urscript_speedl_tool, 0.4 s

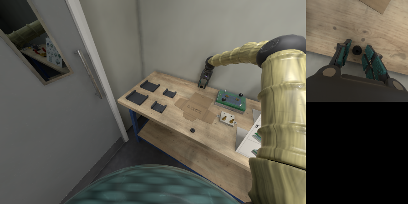R 470 566 812, 3 100 4, -85 0 53, 42. Base. Camera 598, 0 70 72, 100 0 0

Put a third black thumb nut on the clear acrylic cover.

speedl(in_tool([-0.001, 0.000, 0.012, 0.00, 0.00, 0.00]), a=5)
rq_move(160)
set_base([0.000, 0.000, 0.000])
